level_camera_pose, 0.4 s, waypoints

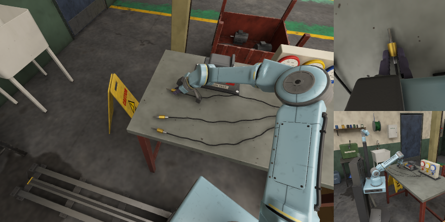R 45 602 523, -58 79 21, 36 1 93, 16. Base. Camera 617, 0 83 56, 100 0 0
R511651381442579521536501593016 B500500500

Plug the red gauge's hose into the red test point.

R516633381470595505519501598000
